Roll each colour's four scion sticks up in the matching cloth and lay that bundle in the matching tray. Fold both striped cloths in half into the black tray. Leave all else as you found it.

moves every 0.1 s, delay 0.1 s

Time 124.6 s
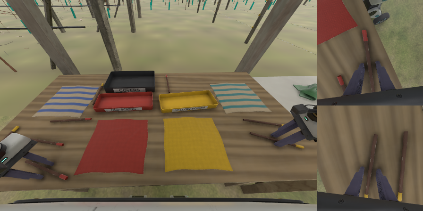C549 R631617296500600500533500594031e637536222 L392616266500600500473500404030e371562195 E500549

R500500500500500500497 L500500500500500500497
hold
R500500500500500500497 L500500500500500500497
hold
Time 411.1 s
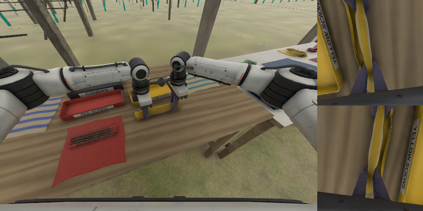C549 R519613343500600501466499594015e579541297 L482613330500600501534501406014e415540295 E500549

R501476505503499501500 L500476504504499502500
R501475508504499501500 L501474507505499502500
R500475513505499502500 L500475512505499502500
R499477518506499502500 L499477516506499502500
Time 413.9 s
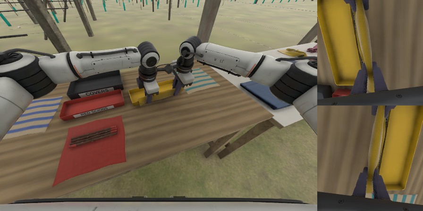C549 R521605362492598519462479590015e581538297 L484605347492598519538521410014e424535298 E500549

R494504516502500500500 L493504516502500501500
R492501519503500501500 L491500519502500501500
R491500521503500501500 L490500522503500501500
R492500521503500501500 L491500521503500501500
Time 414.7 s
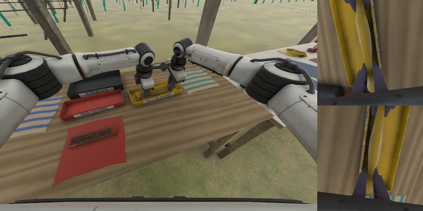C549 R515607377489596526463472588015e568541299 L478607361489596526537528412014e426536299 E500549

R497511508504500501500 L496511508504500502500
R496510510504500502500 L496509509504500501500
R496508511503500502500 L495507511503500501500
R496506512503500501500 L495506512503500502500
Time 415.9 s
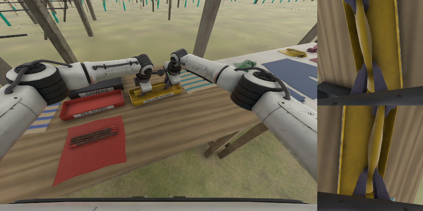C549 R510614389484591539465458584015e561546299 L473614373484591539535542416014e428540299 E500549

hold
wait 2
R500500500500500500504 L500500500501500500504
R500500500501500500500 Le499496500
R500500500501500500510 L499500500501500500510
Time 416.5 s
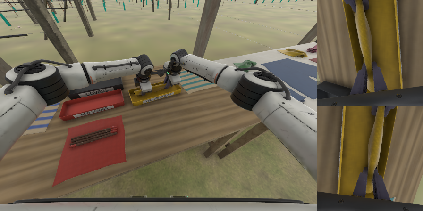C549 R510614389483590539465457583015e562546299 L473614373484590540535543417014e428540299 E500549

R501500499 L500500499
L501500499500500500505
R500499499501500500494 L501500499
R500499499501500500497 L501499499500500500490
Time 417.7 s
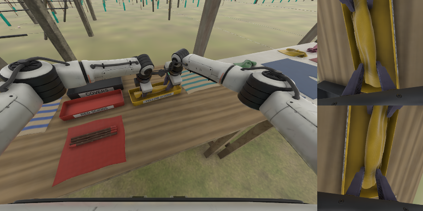C549 R511612386484591539465458584039e566545299 L474612370484591539535542416039e427538299 E500549

R501499497498500499500 L501498498
R500499497498499499503 L501499498498500500503
R501499498498500499500 L502499497497500499500
R501498498498500500500 L502499497498500499503
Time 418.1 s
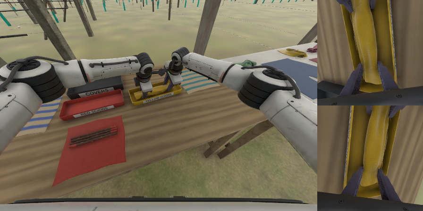C549 R512612385485592536465461585042e565544299 L475612369485592536535539415045e427538299 E500549

R501497497498500500500 L500498497498500499500
R502496497498500499504 L501496497498500499500
R501493497498500499500 L501492497498500499500
R501489496498500499500 L502489496498500499500
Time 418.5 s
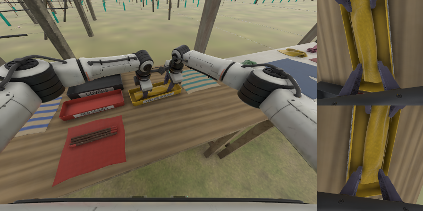C549 R512609383486593533464464586046e565543300 L475609368487593533536536414044e426537299 E500549

R502485495497500499500 L501485496498500500500
R502481495497500499500 L502481495497500500500
R502474494497500499500 L503474494497500499500
R503471493497500499500 L503471494497500499500
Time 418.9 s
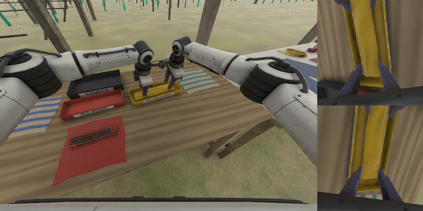C549 R513601381487595530464468587046e565538300 L476601366487595530536532413044e426533299 E500549

R503480496 L502481496
R501494499 L501494498
hold
hold
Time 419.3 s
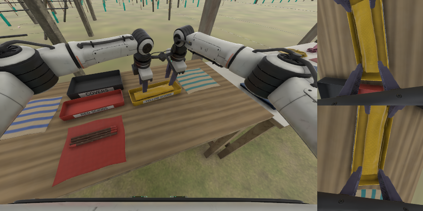C549 R514596380488595528463469588046e565535300 L477596365488595528536531412044e426531298 E500549

hold
hold
R498506506501500500487 L498506506501500500489
R495512511501500500475 L495512511501500500476
R494514512501500500500 L494515512501500500500
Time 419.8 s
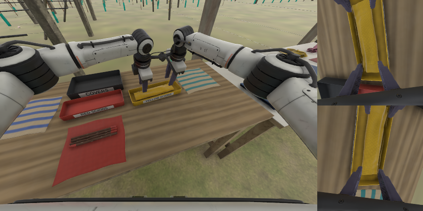C549 R513598382488595529463468588046e562537300 L476598367488595529536532412044e427533299 E500549

R495513511502500500463 L495514511502500500465e504504502
R497513509502500501500 L497513509502500501500
R497513508502500501493 L497511508
R497512508 L497512507501500500500
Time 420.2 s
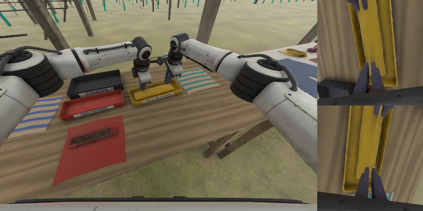C549 R511605387486594531464466587004e556540300 L474604371487594531536534413007e428535299 E500549

R497512506500500500495 L498512506501500500493
R498511504 L499512504
R500510503 L499510502
R500508502 L500508501
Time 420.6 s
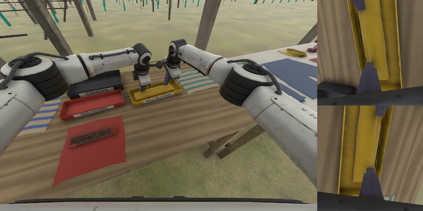C549 R510609389486594531464466587000e550542299 L473609373487594531536534413000e429538299 E500549

R499507501 L500507501
R499506500 L500506500
R500504500 L499504500
R501502500 L500502500
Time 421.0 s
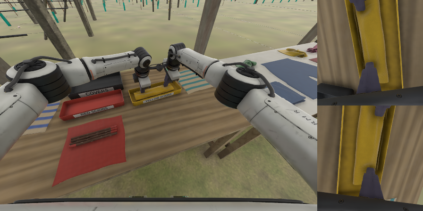C549 R510612389486594531464466587000e548543299 L473612374487594532536534413000e430539299 E500549

L500502500
hold
hold
R501502497 L501502497
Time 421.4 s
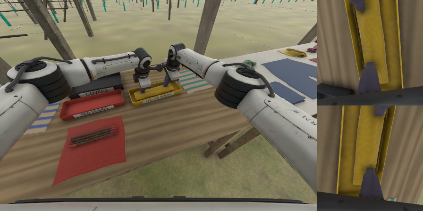C549 R510612389486594532464466587000e549543299 L473612374487594532536535413000e430539299 E500549

R502502495 L502501495
R503502493 L502501493499500500500
R504502492499500499500 L503501493
R504502491498500499500 L503501493498500499500
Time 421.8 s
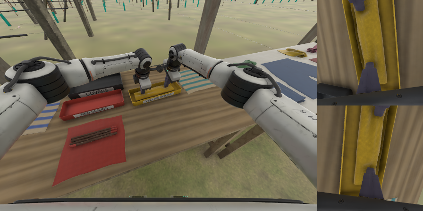C549 R511612387487594532464466587000e556543300 L474612371487594531536534413000e428539299 E500549

R504501491498500499500 L503500492
R504500491498500499500 L504500491498500499500
R504500492 L504500492
R502501495499500500500 L502500495
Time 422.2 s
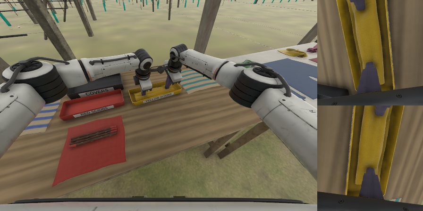C549 R512612383488595529463468587000e561543300 L476612368488595529536531412000e427539299 E500549

R501501498
hold
hold
R500500500
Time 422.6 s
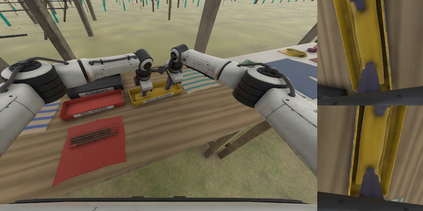C549 R513612382488595529463469588000e561543300 L476612367488595529536531412000e427539299 E500549

R500500499 L501500499
R501501498499500500500 L501501498499500499500
R502502497498500499500 L502501496498500499500
R502502496498500499500 L502501496498500499500
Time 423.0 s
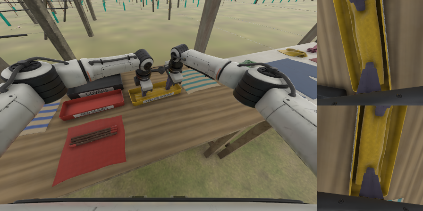C549 R513612382488595528463470588000e561543300 L476612366489595528537530412000e427539299 E500549

R502501494498500499500 L502501495498500500500
R502501494 L502501494498500500500
R503501494498500500500 L503501494
R503501494 L502500494499500499500
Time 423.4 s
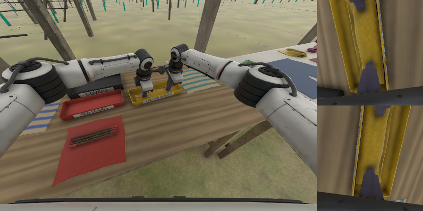C549 R514612379489596526463472589000e563543300 L477612364489596525537528411000e427539299 E500549

R503501494499500499500 L502500494
R502501496499500499500 L501500496499500500500
hold
hold
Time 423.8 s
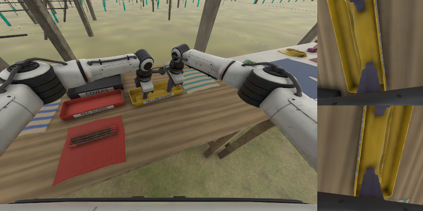C549 R515612377490597524463474589000e565543300 L478612362490596524537526411000e426539299 E500549

hold
hold
R500496500 L501496501e501494500
R500491500500500500510 L501490501500500500510
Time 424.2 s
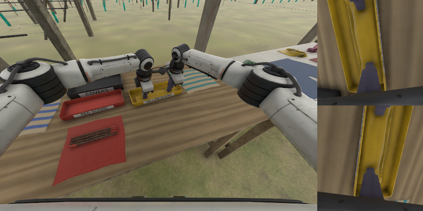C549 R515613377490597524463474589000e565543300 L478612362490597524537526411000e427539299 E500549

R500484500500500500509 L500484499500500500509
R500479499500500500520 L500480498500500500520
R500471497 L499473496
R500469494 L500469494
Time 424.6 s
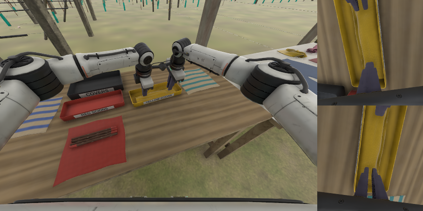C549 R515604376490597524463474589008e566538300 L478604361490596524537526411008e425535298 E500549

R499479495 L500479496
hold
hold
hold
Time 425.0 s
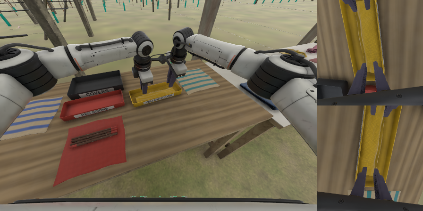C549 R515598375490597524463474589020e567536300 L478598360490596524537526411020e425532298 E500549

R500500500
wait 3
L485502493498501499503
L470505486495502498504
L463506484495502498500e464501490
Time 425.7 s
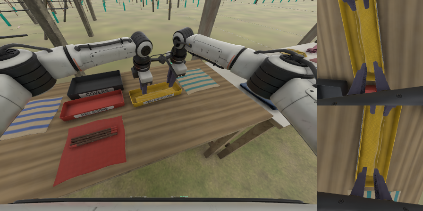C549 R515598375490597524463474589020e567536300 L473599358491597522536524410020e417533297 E500549

R500500500 L464506484495502498500e465501488
L465505484495502498500e467503487
L468505485495502498500e470502486
L480503491
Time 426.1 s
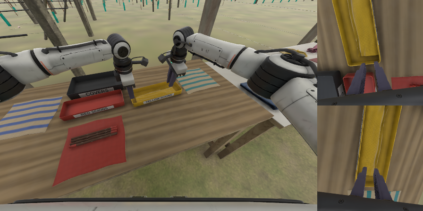C549 R515598375490597524463474589020e567535300 L458601351495599515534516407024e403533291 E500549

L494501497498500500503
hold
hold
hold
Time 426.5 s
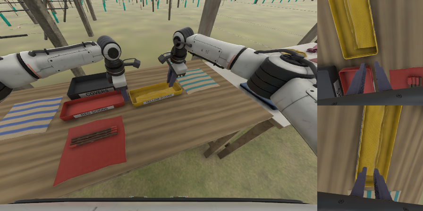C549 R515598375490597524463474589020e567536300 L455602349496599513534514407027e402534290 E500549

hold
hold
L494500499501500498518
L489500498502500497536
L487500498502501496500
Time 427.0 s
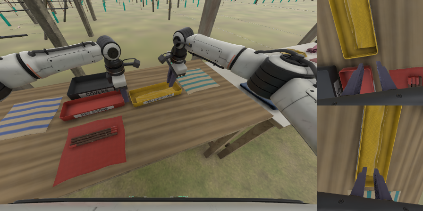C549 R515598375490597524463474589020e567536300 L453602349497599514534514407055e398534288 E500549

L488500499501501496518
L488500498501500496500
L488500498501500495519
L488500498501500495500
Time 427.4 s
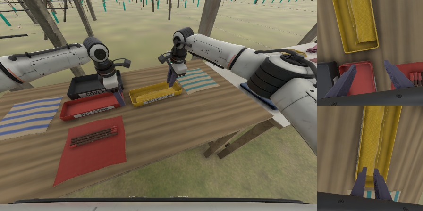C549 R515598375490597524463474589020e567536300 L447602348505599517534514407100e391536283 E500549

L489500498501500496500
L493500499
hold
hold
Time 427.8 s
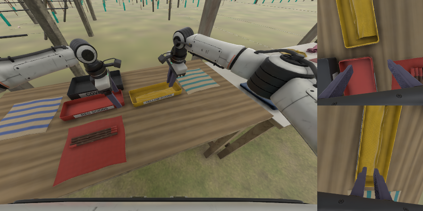C549 R515598375490597524463474589020e567536300 L444602348508598518535514407100e387536280 E500549

hold
B500500503
L500500500501500500500 B500500513
B500500527
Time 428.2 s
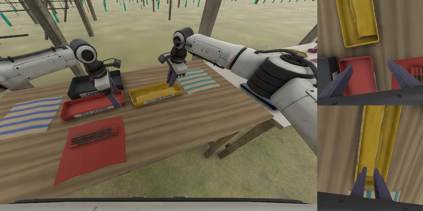C549 R515598375490597524463474589020e567536300 L444602348508598518535514407100e387536280 E500549

R498500500 B500500540
L499500499 B500500551
R499500500 L499500499 B500500560
R499500500 B500500567
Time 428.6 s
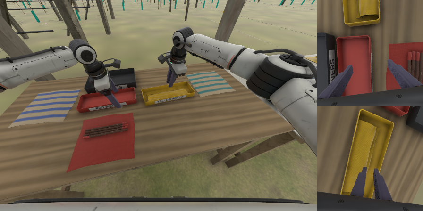C549 R514598375490597524463474589020e569536298 L443602347508598518535514407100e389536283 E500549

B500500571
B500500573
B500500571
B500500567
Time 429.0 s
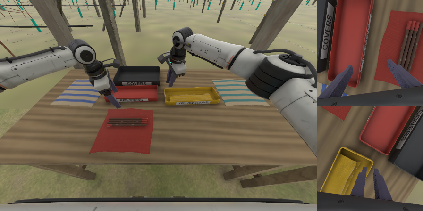C549 R514598375490597524463474589020e567536300 L443602347508598518535514407100e387536280 E500549

L500500500 B500500560
B500500551
B500500540
R501500500 L501500500 B500500528
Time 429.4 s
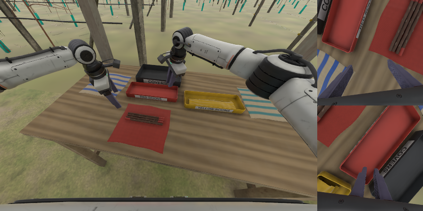C549 R514598375490597524463474589020e568536299 L443602347509598518535514407100e388536281 E500549

B500500514
R502500500 L502500501
hold
hold
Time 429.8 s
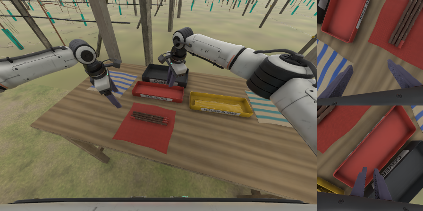C549 R515598375490597524463474589020e567536300 L444602348508598518535514407100e387536280 E500549

hold
R499500497500501500500 L502500500500501500485
R498501484498507500500 L511500500499506501500
R497501470495513499500 L520500500497511502471
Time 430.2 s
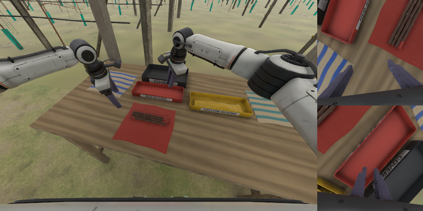C549 R514599372491597523467475591020e569536299 L446602348509598517531514406100e389537281 E500549

R496501465494515499500 L523500501497513503500
R496502466494515499500 L523500502497514503471
R496503468494516499500 L522501501497514503500
R497503471493516499500 L522501501497514503488
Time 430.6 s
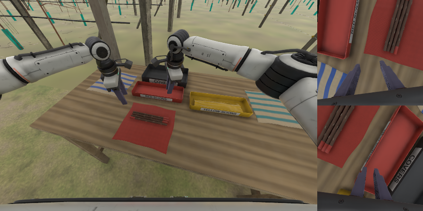C549 R512599357497599517489483598020e573535299 L456602348507599510510510401057e398536288 E500549

R498505473493514499500 L521501502497513503500
R497508475494513500500 L520503503497512503488
R498513478494513500500 L519509502497512503500
R498519480494511501500 L519516502497511503489
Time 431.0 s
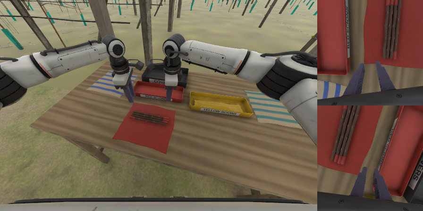C549 R512603346501600507510493599020e573537299 L465604349504600504490505401033e409537294 E500549

R497524482494510501500 L517522503497510503500
R498525484495510501500 L516523503497510503500
R499516491497506501500 L509514502499506502500
R500505497499502500500 L503504501
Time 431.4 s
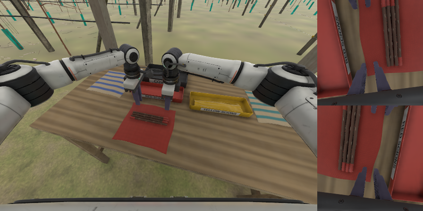C549 R511612340500600500523500597020e574542298 L471612350500600500476499403022e419541297 E500549

Le499495500
L500500500
L500500500
hold
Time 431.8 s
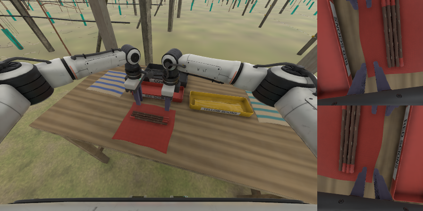C549 R511611340500600500524500597020e574541298 L471612350500600500477500403022e419539297 E500549

hold
R500507499500500500503 L499507498
R499513497 L499513497
R499513497 L499512498
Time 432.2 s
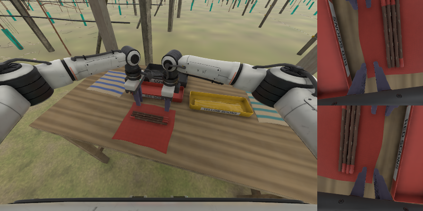C549 R511615339500600500524500597020e574543298 L471615349500600500477500403022e418540297 E500549

R500509499 L500509499
R500506500 L500506500
R500504500 L500504500
L500502500
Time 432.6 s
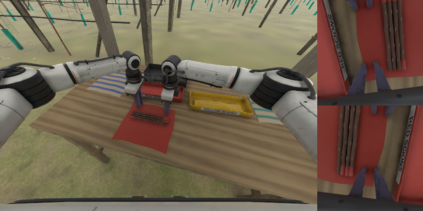C549 R510617339500600500524500597023e574544298 L471617349500600500477500403022e418542297 E500549

R500501500
R500502500500500500497 L500502500499500500497
hold
hold
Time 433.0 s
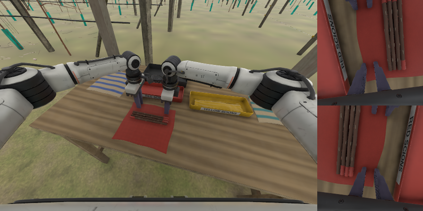C549 R510617339500600501524499597022e574544298 L471617350500600500477500403019e418542297 E500549

hold
hold
hold
R500502500499500500497 L500502499500501500497
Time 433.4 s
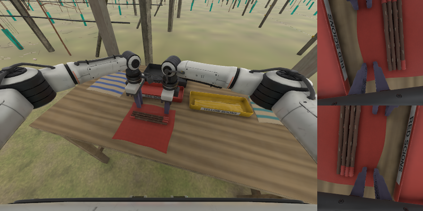C549 R510617339500600501524499597020e574544298 L471617350500600500477500403019e418542297 E500549

L500502499500501500496
L499502499500500500500
R500502499500500500497
hold
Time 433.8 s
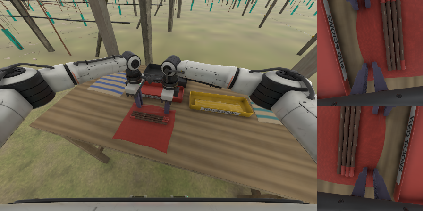C549 R510617339500600500524500597014e573544298 L471617349500600501476501403015e418542297 E500549

R500502499500500500497 L499502499499500500497
hold
R500502498499500500497 L499502498500500500497
hold
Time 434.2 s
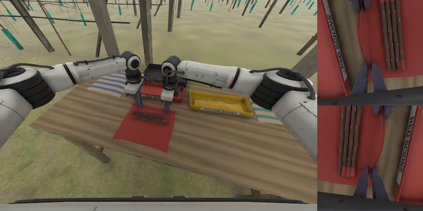C549 R510617339500600500524500597007e574544298 L471617349500600500476501403008e417542297 E500549

R500502498500500500497 L499502498500500501497
R500502497 L499502498
R500502497500500500504 L499502497499500500504
R500502497 L499502497
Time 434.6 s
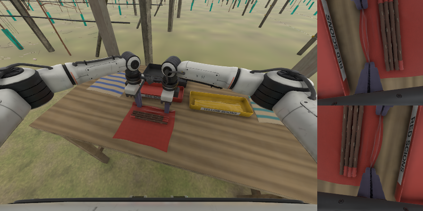C549 R510617338500600501524499597002e574544298 L471617348500600501476501403002e417542296 E500549

R500502497499500500495 L499502497499500500495
R500502497 L499502497
L499502497
R500502498
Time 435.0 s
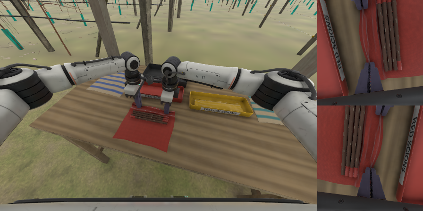C549 R510617337499600500524500597003e574544298 L471617347500600500476500403002e416542296 E500549

hold
hold
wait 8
R501496500 L500495499
R501490500 L500489500
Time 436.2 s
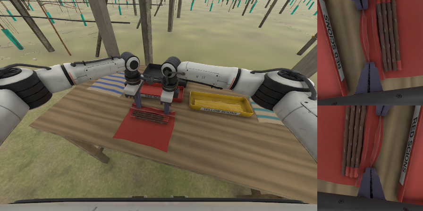C549 R510616337500600500524500597002e575544298 L471616347500600500476500403002e416541296 E500549

R500486500 L500485500501500500500
R500487498501500499500 L499486498
R499489495 L498488494501500500500
R498490493501500500500 L498489491501500500500
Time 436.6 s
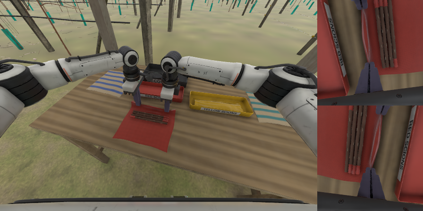C549 R510611335500600501524499597002e575541298 L470610346500600501476501403002e414539296 E500549

R498491491502500500500 L497490489502500500500
R498493490503500499500 L497492489503500499500
R497495489503500499500 L497494488503500499500
R497497488504500499500 L497496488503500499500
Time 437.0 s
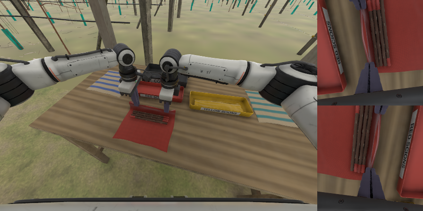C549 R508608330501600506524494597002e577540298 L469606340501600506476506403002e407537293 E500549

R498499489504500499500 L497499487504500499500
R498501489505500499500 L497501487505500499500e484497492
R497503489505500498500 L497504488505500498500
R497504490505500498500 L497505488505500498500
